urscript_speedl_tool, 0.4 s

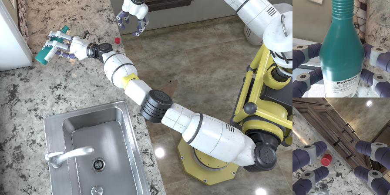R -13 1293 1120, -14 99 3, 89 14 -44, 57, tips 30 -41 234, 29 41 235, -29 40 235, -29 -41 235. L -461 1256 934, -93 21 30, 27 95 18, 70, tips 30 49 234, 29 -46 233, -29 -48 233, -29 52 235. Camera 2199, 6 90 43, 100 -7 0

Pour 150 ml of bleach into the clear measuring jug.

speedl(in_tool([0.000, 0.000, 0.000, 0.00, 0.00, 0.00]), a=5) # right
rq_move(184) # right
set_thumb([0.000, 0.000, 0.000]) # right
set_index([0.000, 0.000, 0.000]) # right
set_middle([0.000, 0.000, 0.000]) # right
set_ring([0.000, 0.000, 0.000]) # right
speedl(in_tool([0.000, 0.000, 0.000, 0.00, 0.00, 0.00]), a=5) # left
rq_move(186) # left
set_thumb([0.000, 0.000, 0.000]) # left
set_index([0.000, 0.000, 0.000]) # left
set_middle([0.000, 0.000, 0.000]) # left
set_ring([0.000, 0.000, 0.000]) # left
